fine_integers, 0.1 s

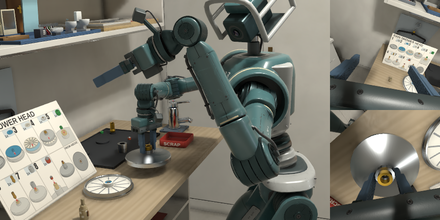R 394 -79 86, 1 0 -100, 65 76 1, 41. L 402 436 446, 88 -17 -44, -17 -98 3, 110. Base. Camera 201 1369 606, 8 -96 -25, -100 -7 -4
39419,-7947,8576,10781,29430,89,4123,40184,43577,44574,25644,-2003,15953,11000,0,0,0

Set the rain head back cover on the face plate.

42416,-5536,10363,8091,30296,113,3126,40199,43603,44557,25643,-2002,15949,11000,-8,-6,0
